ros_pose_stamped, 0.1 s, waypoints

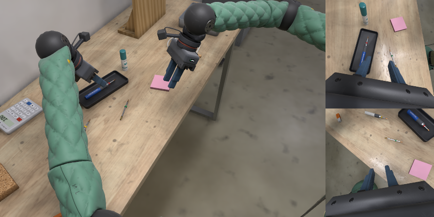R 721 63 158, 15 44 -89, 86 -51 -10, 30. L 938 180 129, -5 -50 -86, -100 10 0, 50. Camera 338 586 735, 42 -53 -74, -79 -62 0
right_pose: {position: {x: 0.7206, y: 0.0627, z: 0.1581}, orientation: {x: -0.849, y: -0.471, z: -0.179, w: 0.158}}
right_gripper: {position: 0.0303}
left_pose: {position: {x: 0.9382, y: 0.1800, z: 0.1294}, orientation: {x: 0.649, y: -0.714, z: 0.175, w: 0.195}}
left_gripper: {position: 0.0496}

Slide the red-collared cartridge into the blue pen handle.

right_pose: {position: {x: 0.7205, y: 0.0624, z: 0.1582}, orientation: {x: -0.848, y: -0.471, z: -0.177, w: 0.165}}
left_pose: {position: {x: 0.9365, y: 0.1798, z: 0.1316}, orientation: {x: 0.644, y: -0.718, z: 0.179, w: 0.195}}
